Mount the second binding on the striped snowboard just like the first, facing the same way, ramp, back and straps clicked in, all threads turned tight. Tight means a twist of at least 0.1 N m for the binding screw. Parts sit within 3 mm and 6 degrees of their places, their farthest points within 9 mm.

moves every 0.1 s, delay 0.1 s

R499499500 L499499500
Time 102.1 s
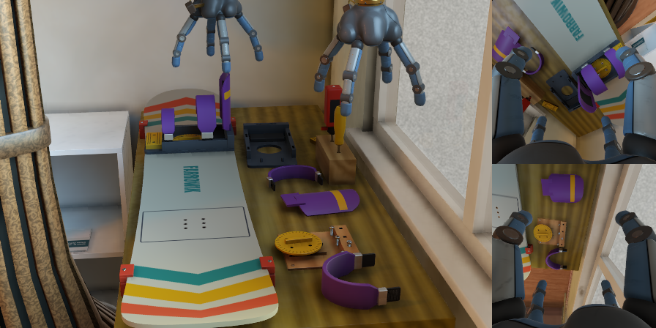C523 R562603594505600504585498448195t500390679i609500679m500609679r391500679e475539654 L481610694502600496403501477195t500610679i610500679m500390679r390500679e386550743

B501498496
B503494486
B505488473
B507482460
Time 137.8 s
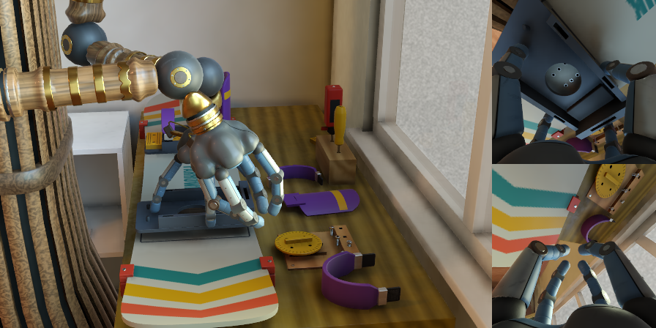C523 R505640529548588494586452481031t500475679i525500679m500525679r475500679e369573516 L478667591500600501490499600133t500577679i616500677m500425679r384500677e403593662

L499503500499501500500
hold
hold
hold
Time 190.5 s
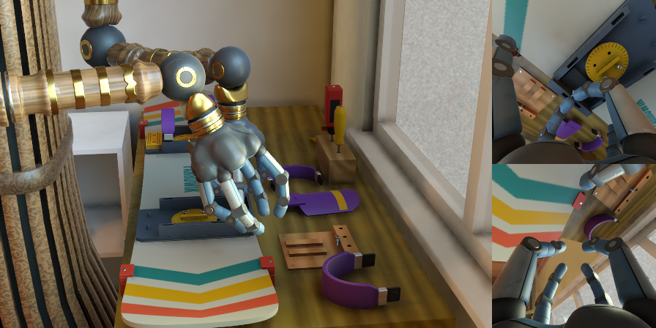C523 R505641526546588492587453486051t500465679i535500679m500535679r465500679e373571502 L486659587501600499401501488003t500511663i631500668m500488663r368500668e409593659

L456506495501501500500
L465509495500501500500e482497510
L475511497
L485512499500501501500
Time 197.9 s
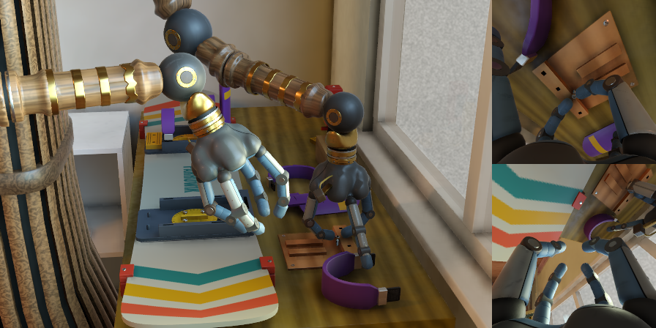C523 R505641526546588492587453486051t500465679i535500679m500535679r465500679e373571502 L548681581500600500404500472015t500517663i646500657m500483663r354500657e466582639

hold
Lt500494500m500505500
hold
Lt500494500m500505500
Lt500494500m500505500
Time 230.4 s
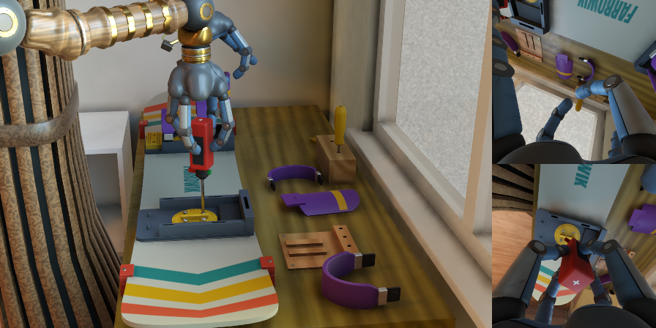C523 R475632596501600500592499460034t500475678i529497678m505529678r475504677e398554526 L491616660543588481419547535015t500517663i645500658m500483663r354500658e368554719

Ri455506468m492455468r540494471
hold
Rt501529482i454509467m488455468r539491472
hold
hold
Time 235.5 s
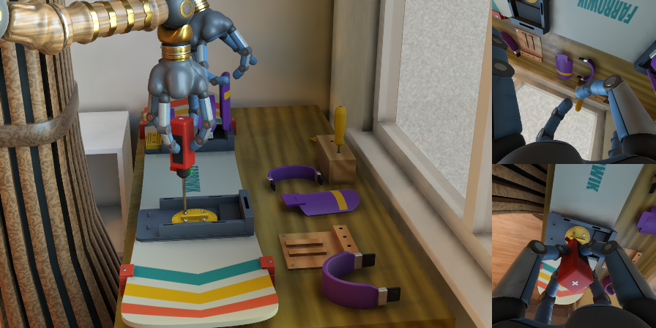C523 R465631595501600499591498459035t500475678i527500678m500529678r473501678e393550521 L491616660543588481419547535015t500517663i645500658m500483663r354500658e368554719

Lt500527515i490500507m500473515r511500508
Ri457501468m499455468r542498469 Lt500556520i477500515m500447519r524500516
Lt500573513i470500517m500427513r530500518
Lt500562501i476500513m500434502r525500513
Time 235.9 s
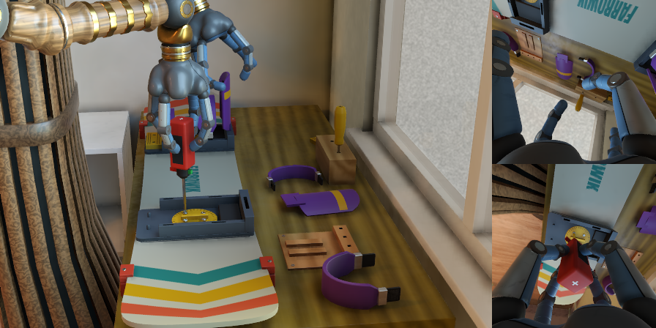C523 R465631595501600499591499459035t500475678i527501678m499529678r473500678e393550521 L491616660543588481419547535120t500572684i624500672m500433683r375500672e368554719

Lt500537494i486500506m500457495
hold
Lt500505498
hold
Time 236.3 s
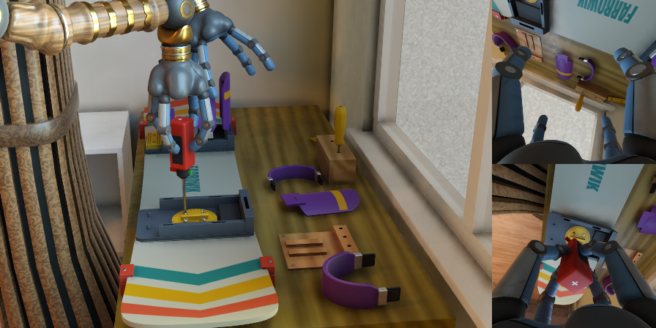C523 R465631595501600499591499459035t500475678i527501678m499529678r473500678e393550521 L491616660543588481419547535195t500609679i610500679m500392679r390500679e368554719

hold
hold
hold
R500503500
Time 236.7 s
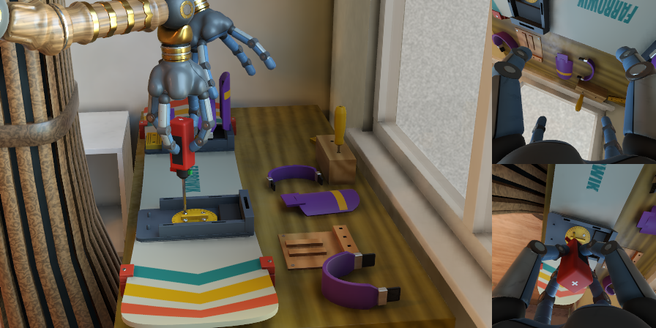C523 R465631595501600499591499459035t500475678i527501678m499529678r473500678e393550521 L491616660543588481419547535195t500610679i610500678m500390679r390500679e368554719

hold
hold
R499503499
hold
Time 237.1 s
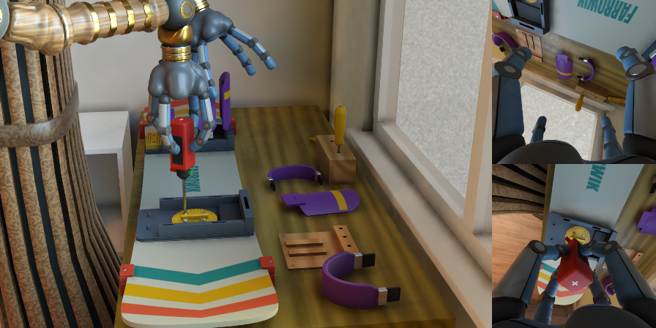C523 R465631595501600499591499459035t500475678i527501678m499529678r473500678e393550521 L491616660543588481419547535195t500610679i610500678m500390679r390500679e368554719

R500503499
R500504499
hold
hold
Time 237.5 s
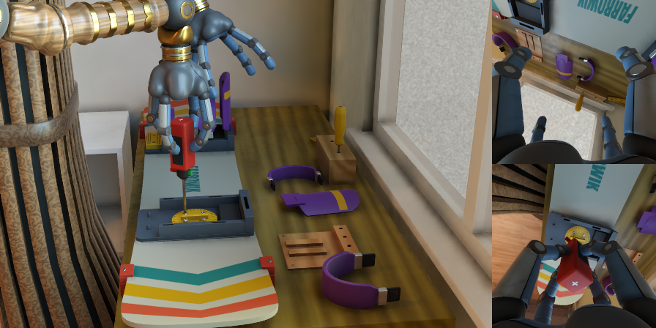C523 R465632595501600499591499459035t500475678i527501678m499529678r472500678e393550521 L491616660543588481419547535195t500610679i610500678m500390679r390500679e368554719

hold
hold
hold
R499504500
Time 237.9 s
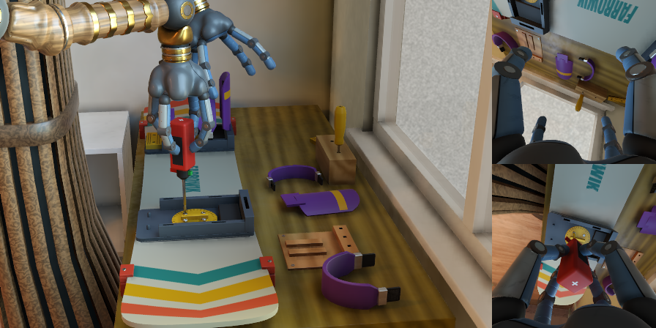C523 R465632595501600499591499459035t500475678i527501678m499529678r472500678e393550521 L491616660543588481419547535195t500610679i610500678m500390679r390500679e368554719

hold
hold
R500504499
hold
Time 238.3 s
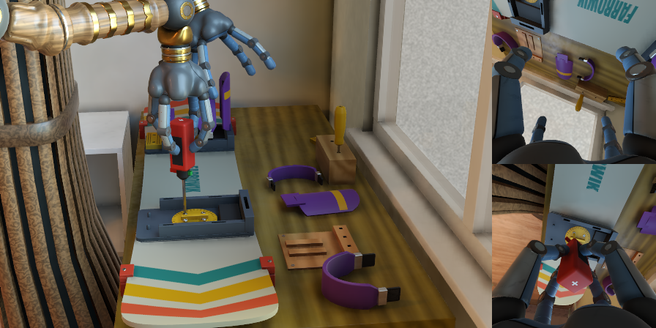C523 R465632595501600499591499459035t500475678i527501678m499529678r472500678e393550522 L491616660543588481419547535195t500610679i610500678m500390679r390500679e368554719

Rm501455468r542499470
hold
hold
hold
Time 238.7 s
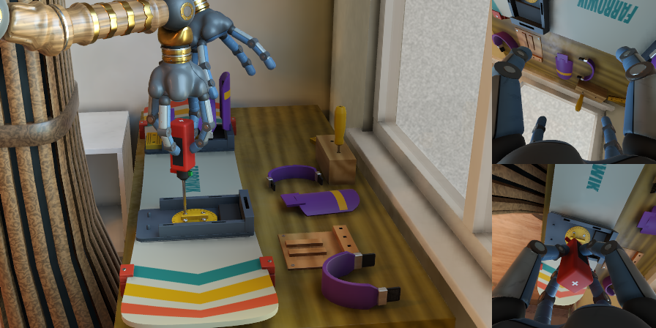C523 R465632595501600499591499459035t500475678i527500678m500529678r473501678e393550521 L491616660543588481419547535195t500610679i610500678m500390679r390500679e368554719

hold
hold
hold
Ri456503469m497455468r541496472
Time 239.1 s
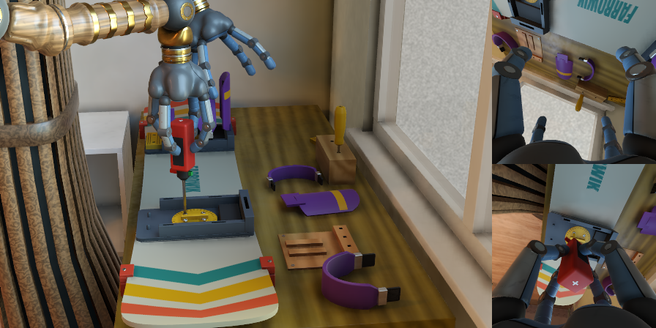C523 R465632595501600499591499460034t500475678i528498678m504529678r474503677e393550521 L491616660543588481419547535195t500610679i610500678m500390679r390500679e368554719

R500503500
Ri455507468m490455468r538492473
hold
Rt501531480i454509467m487455468r537490474
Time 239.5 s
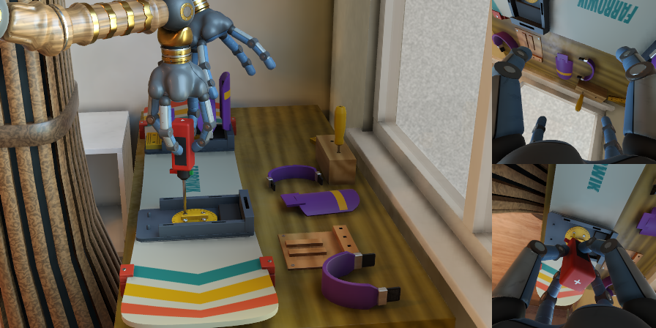C523 R465632595501600499592499460034t500475678i529496678m507529678r476505677e393550521 L491616660543588481419547535195t500610679i610500678m500390679r390500679e368554719

hold
Rt501531480i454510467m487455468r537489474
R499502499
R499500499t501531480i454512467m486455467r537487474
R499499499499501500500t501531480m485455467
R500497499499499500500t502531480i454512466r537486473
R500496499500495500500t502531480i454513466m485455467
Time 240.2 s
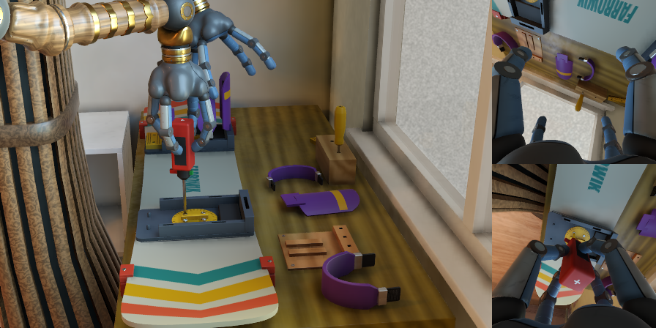C523 R465632595501600499594499465034t500475678i529497678m505529678r475503677e394550521 L491616660543588481419547535195t500610679i610500678m500390679r390500679e368554719

R499495499500492500500t502531480
R499493499500493500500t502531480i454512465r538487473e507498493
R499491499500497500500t502531480r539488472
R500486498500502499500i456500469m499456469r542499469
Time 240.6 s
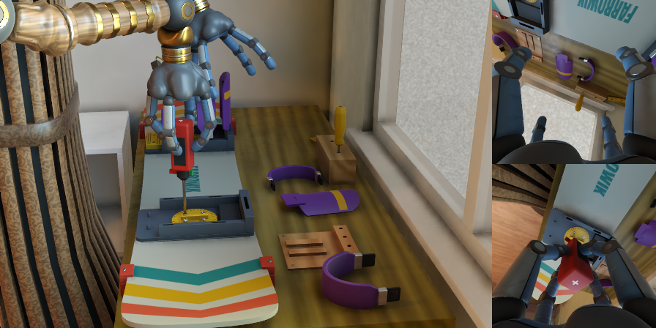C523 R465632595501600499597499475035t500475678i527500678m500529678r473500678e396549518 L491616660543588482419547535195t500610679i610500678m500390679r390500679e368554719

R500482495500507499500
R502481488500510500500
R502491481500510500500
R502500480500509500500
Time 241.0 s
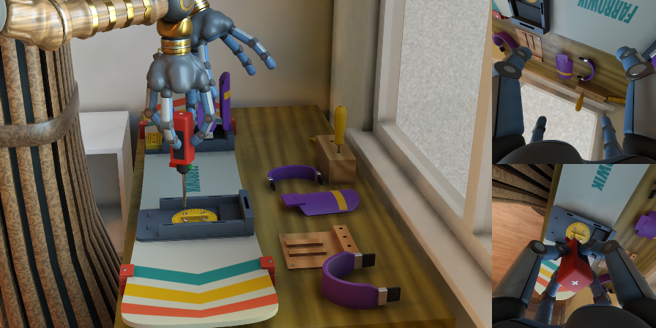C523 R465627590501600499594499465035t500475678i527499678m501529678r473501678e391547517 L491616660543588481419547535195t500610679i610500678m500390679r390500679e368554719

R502502484500507500500e492494496
R502502491
R501502497499501500500
hold
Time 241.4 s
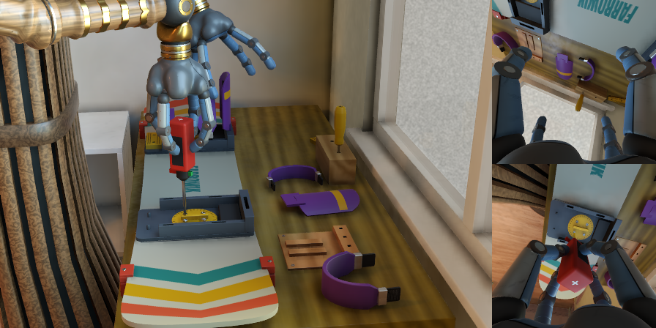C523 R466628585501600499591499459035t500475678i527499678m501529678r473501678e389545516 L491616660543588482419547535195t500610679i610500678m500390679r390500679e368554719

hold
hold
hold
R499501500
R500502500
